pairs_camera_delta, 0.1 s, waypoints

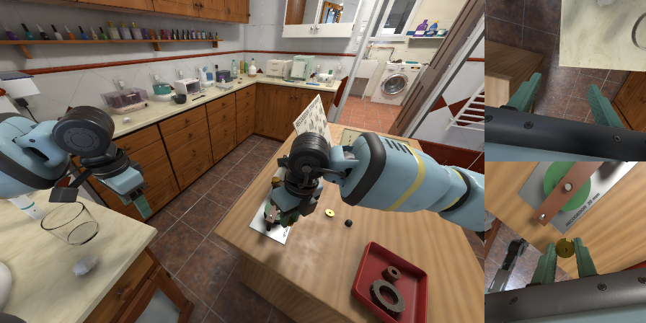R 125 155 432, 0 80 60, 89 -28 37, 26. L -268 111 408, 0 79 61, -87 -30 40, 69. Base. Head 9 37. Camera 487, 0 -80 -60

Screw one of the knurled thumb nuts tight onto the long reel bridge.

R: position x=-36 y=-25 z=+11 rotation rx=+0.1 ry=-16.8 rz=-12.6 grip=-10 | L: position x=+1 y=+0 z=+0 | base forward=+0 left=-1 turn_left=+0.0 | head pan=+0.2 tilt=-0.1
